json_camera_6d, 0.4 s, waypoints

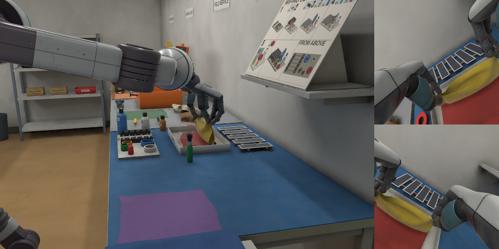R 97 -21 1416, 6 96 26, 98 -11 18, 0, tips 18 48 153, 30 63 154, 6 64 155. L 58 -44 1609, 6 96 26, -98 11 -18, 0, tips 23 -41 153, 30 -63 154, 6 -60 154. Base. Camera 455, -2 -97 -25
{"right": {"position": [0.097, -0.021, 1.416], "rotation": [-0.206, -0.241, 0.948, 0.977, -0.111, 0.184], "gripper": 0.000, "thumb": [0.018, 0.048, 0.153], "index": [0.030, 0.063, 0.154], "middle": [0.006, 0.064, 0.155]}, "left": {"position": [0.058, -0.044, 1.609], "rotation": [0.200, 0.238, -0.950, -0.978, 0.110, -0.178], "gripper": 0.000, "thumb": [0.023, -0.041, 0.153], "index": [0.030, -0.063, 0.154], "middle": [0.006, -0.060, 0.154]}, "base": [0.000, 0.000, 0.000]}

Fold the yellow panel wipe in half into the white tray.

{"right": {"position": [0.085, -0.009, 1.417], "rotation": [-0.206, -0.239, 0.949, 0.975, -0.137, 0.177], "gripper": 0.000, "thumb": [0.022, 0.056, 0.151], "index": [0.030, 0.057, 0.153], "middle": [0.006, 0.061, 0.153]}, "left": {"position": [0.049, -0.036, 1.609], "rotation": [0.201, 0.235, -0.951, -0.975, 0.139, -0.171], "gripper": 0.000, "thumb": [0.023, -0.048, 0.151], "index": [0.029, -0.060, 0.152], "middle": [0.006, -0.057, 0.153]}, "base": [0.000, 0.000, 0.000]}
